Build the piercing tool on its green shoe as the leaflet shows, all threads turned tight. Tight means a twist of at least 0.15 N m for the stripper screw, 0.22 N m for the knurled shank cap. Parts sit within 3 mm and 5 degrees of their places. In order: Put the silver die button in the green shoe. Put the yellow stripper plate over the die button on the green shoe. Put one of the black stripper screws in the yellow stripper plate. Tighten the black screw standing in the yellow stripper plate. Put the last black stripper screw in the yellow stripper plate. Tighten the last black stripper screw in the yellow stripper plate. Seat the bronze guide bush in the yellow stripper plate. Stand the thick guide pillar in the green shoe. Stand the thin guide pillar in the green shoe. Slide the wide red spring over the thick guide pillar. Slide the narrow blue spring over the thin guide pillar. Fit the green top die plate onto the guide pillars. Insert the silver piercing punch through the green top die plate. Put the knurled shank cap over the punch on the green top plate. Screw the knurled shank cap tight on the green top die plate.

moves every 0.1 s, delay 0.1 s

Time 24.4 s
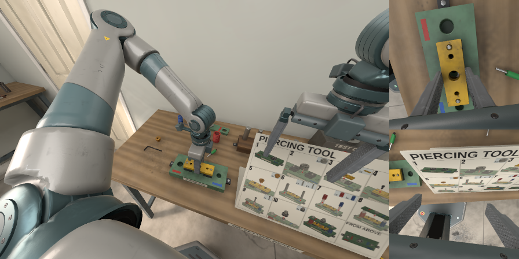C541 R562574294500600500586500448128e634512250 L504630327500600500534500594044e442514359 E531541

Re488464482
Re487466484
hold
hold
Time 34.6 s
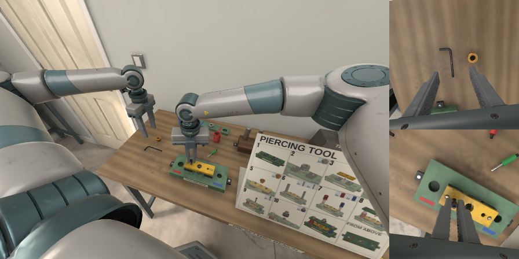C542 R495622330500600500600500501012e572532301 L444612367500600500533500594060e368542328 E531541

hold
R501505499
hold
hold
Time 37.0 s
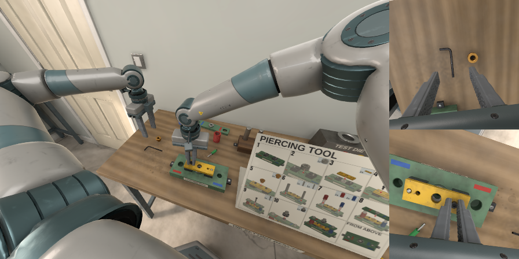C541 R495626330500600500404500528012e559513296 L444612367500600500533500594060e368542329 E531541

R500500499501567500500e499504502
R500500499500566500500e497502501
R500500499500566500500e498502501
R500500499500566500500e501505502
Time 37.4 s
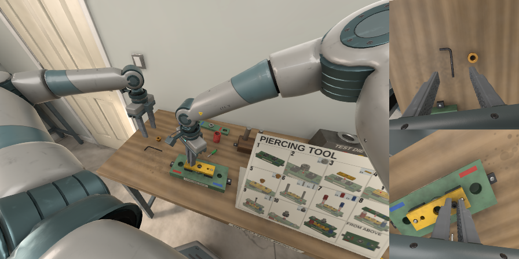C541 R495626330500600500449500586012e559513296 L444612367500600500533500594060e368542329 E531541

R500500499501565500500e498502501
R500500499500550500500
hold
R500500499500512500500
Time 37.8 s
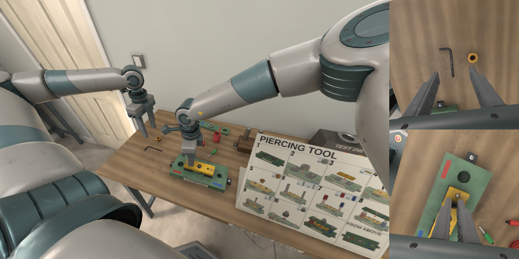C541 R495626330500600500513500599012e558513296 L444612367500600500533500594060e368542329 E531541

hold
hold
hold
R501500499500499500511
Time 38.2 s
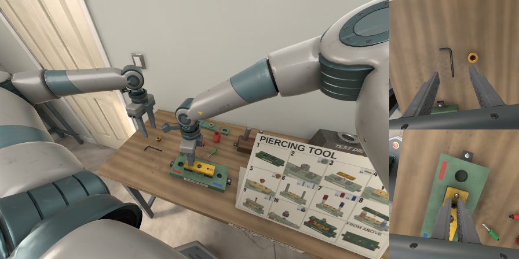C541 R495626330500600500519500598012e558512296 L444612367500600500533500594060e368542329 E531541

hold
hold
hold
R500498498501491500500
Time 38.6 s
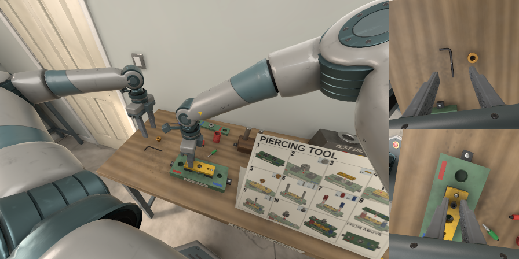C542 R495626330500600500518500598023e558512296 L444612367500600500533500594060e368542328 E531541

R500498498501469500500
R500499498500446500500
R500499499500430500500
R501499499500424500500
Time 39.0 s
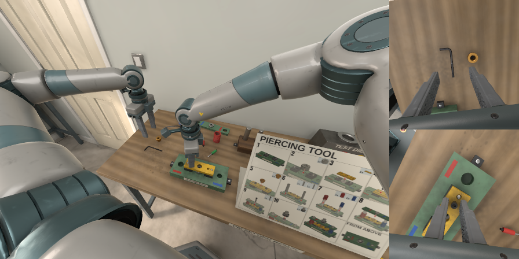C541 R495626330500600500482500598023e560514297 L444612367500600500533500594060e368542329 E531541

R501499499500423500500
R501499498500422500500
R501499498500422500500
R500499499500422500500
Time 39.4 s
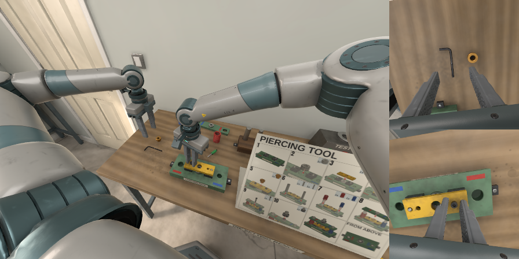C542 R495626330500600500413500550023e566523299 L444612367500600500533500594060e368542328 E531541

R500499499500423500500
R501499499500423500500
R501499499500422500500
R500499499500422500500e505517503
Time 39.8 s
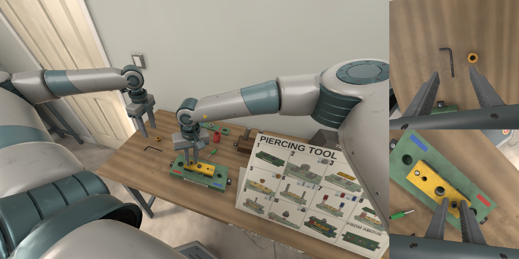C542 R495626330500600500406500466023e570530301 L444612367500600500533500594060e368542328 E531541

R500500499500422500500
R500499499500422500500
R500499499500422500500
R501499499500423500500
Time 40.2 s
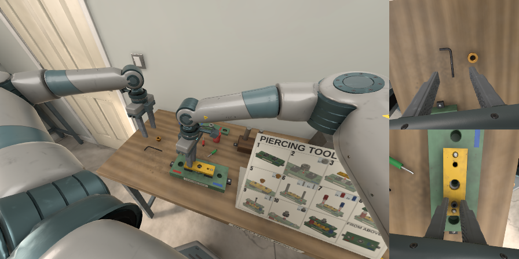C542 R495626330500600500466500406023e572535302 L444612367500600500533500594060e368542328 E531541

R501499498500424500500
R501499498500425500500
R500499498500425500500e502509501
R500499499500426500500
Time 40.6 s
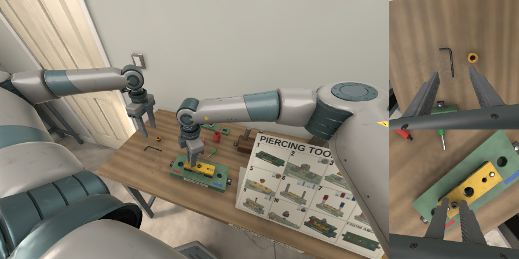C542 R495626330500600500548500412023e574540302 L444612367500600500533500594060e368542328 E531541

R500499499500426500500
R500499499500426500500
R500499498500426500500
R500499498500428500500
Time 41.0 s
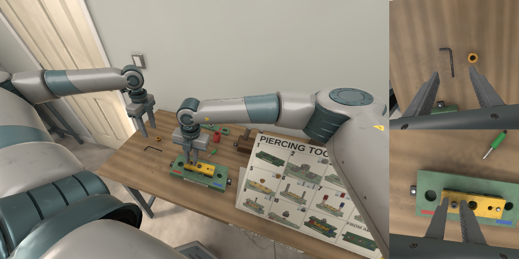C542 R495626331500600500597500477023e574543302 L444612367500600500533500594060e368542328 E531541

R501499498500447500500
R500499499500469500500
hold
R500499499
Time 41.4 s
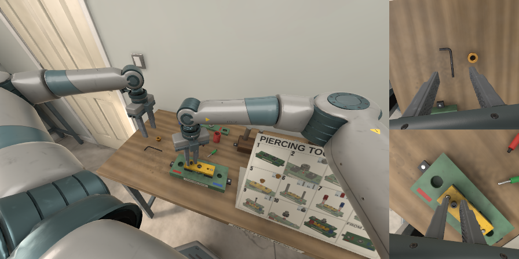C542 R495626330500600500595500532023e575545303 L444612367500600500533500594060e368542328 E531541

hold
hold
R501499498501500500477
hold
hold
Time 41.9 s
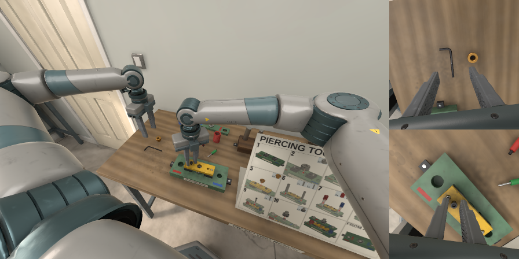C542 R495626330500600500594500534021e575545303 L444612367500600500533500594060e368542328 E531541

hold
R501499499500511500500
R501499499500532500500
R501499499500554500500
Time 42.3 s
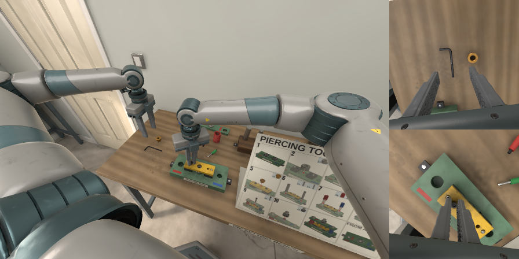C542 R495626330500600500596500529012e575545302 L444612367500600500533500594060e368542328 E531541

R501499499500567500500e495491500
R501499499500572500500
R501499498500574500500
R501499498500576500500
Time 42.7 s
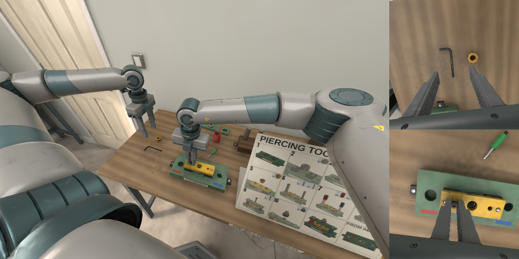C541 R495626330500600500591500459012e574543302 L444612367500600500533500594060e368542329 E531541

R501500498500577500500
R501500498500578500500
R501500498500578500500
R501500498501577500500e494487499
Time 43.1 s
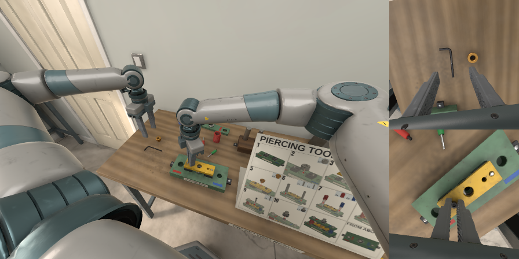C542 R495626330500600500528500404012e574540302 L444612367500600500533500594060e368542328 E531541

R501500498501577500500
R501500498501577500500
R500500498500578500500
R500500498500578500500e492485498
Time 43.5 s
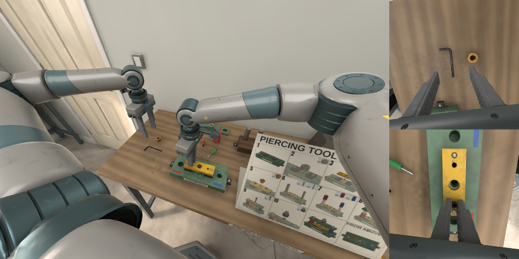C542 R495626330500600500445500417012e572535302 L444612367500600500533500594060e368542328 E531541

R500500498501578500500
R500500498501577500500
R500500498501577500500
R500500498500577500500
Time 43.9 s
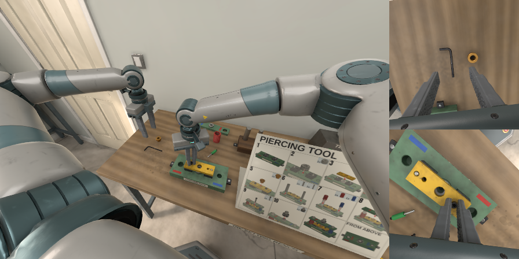C541 R495626330500600500401500488012e570530301 L444612367500600500533500594060e368542328 E531541

R500500498500577500500
R500500499500578500500e484481496
R500500499501578500500
R500500499501578500500
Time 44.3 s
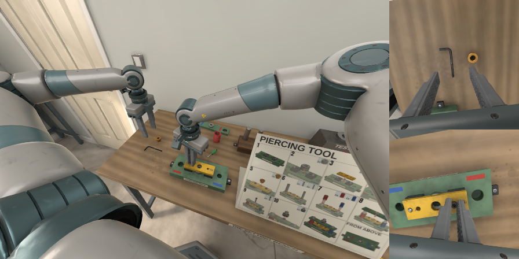C542 R495626330500600500427500568012e567524300 L444612367500600500533500594060e368542328 E531541

R500500499501577500500
R500500499501570500500
R500500499501548500500
R500500499501526500500
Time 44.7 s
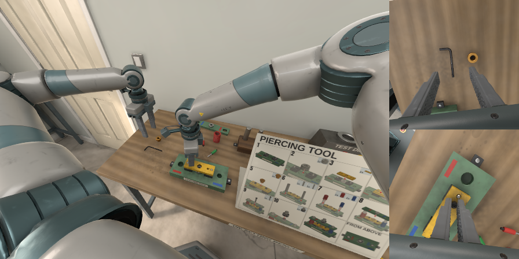C541 R495626330501600500501500600012e561516297 L444612367500600500533500594060e368542329 E531541

hold
hold
hold
R500500499500499500511
